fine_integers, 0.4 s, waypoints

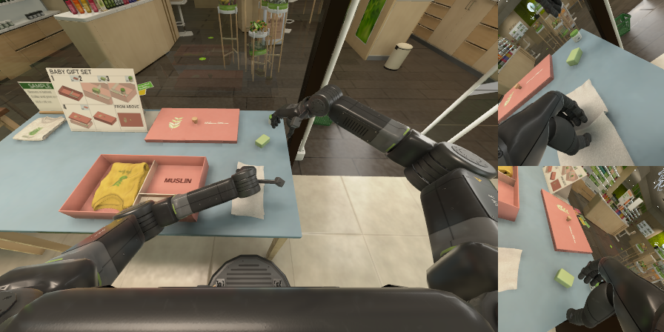R 597 -134 164, 14 0 -99, 70 70 10, 57, tips 15 10 125, 21 83 125, 4 83 125, -12 83 121, -28 85 109. L 425 -9 15, 1 0 -100, -100 1 -1, 19, tips 14 -27 125, 21 -60 125, 4 -62 125, -13 -62 122, -27 -63 109. Base. Head 0 52. Camera 74 -1 615, 60 0 -80, 0 -100 0
59702,-13431,16411,11578,27801,774,5725,1513,1031,12473,2100,8252,12544,362,8260,12543,-1219,8332,12121,-2769,8537,10913,42501,-871,1523,-22135,22254,-117,1905,1438,-2681,12465,2112,-5989,12519,386,-6181,12536,-1267,-6171,12152,-2727,-6256,10910,0,0,0,-16,9086

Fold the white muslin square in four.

59731,-13419,16388,11581,27807,769,5718,1517,1017,12472,2096,8195,12543,367,8193,12540,-1215,8295,12165,-2767,8533,10915,42459,-755,1029,-22137,22252,-22,448,1535,-3325,12406,2115,-5286,12539,384,-5345,12545,-1269,-5355,12157,-2761,-5436,10913,-1,0,1,-14,9085
